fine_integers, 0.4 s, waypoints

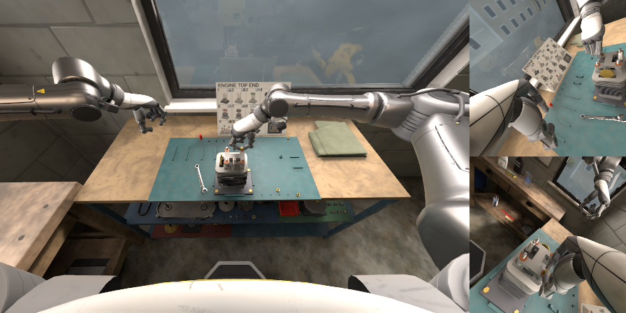R 558 -30 208, -1 1 -100, -9 100 1, 0, tips 18 39 122, 19 64 123, 7 47 75, -11 44 67. L 580 287 298, 0 0 -100, -81 58 0, 13, tips 16 -30 123, 18 -72 124, 7 -47 80, -11 -44 71. Base. Head 0 50. Camera 133 0 669, 64 0 -77, 0 -100 0
55778,-2997,20751,1395,-31306,-133,0,1788,3939,12163,1877,6406,12325,711,4714,7531,-1067,4358,6702,58013,28658,29766,14356,-27907,-10,1338,1619,-2959,12257,1791,-7160,12398,708,-4674,7958,-1093,-4356,7116,0,0,0,-16,8731

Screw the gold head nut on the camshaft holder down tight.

55589,-2938,20755,-10508,-29671,-365,0,1802,4513,11935,1984,5750,12052,714,4716,7123,-1066,4459,6298,58083,28687,29662,14355,-27899,-16,1287,1632,-2951,12256,1791,-7154,12392,707,-4679,7973,-1091,-4356,7125,-6,1,-7,-12,8730
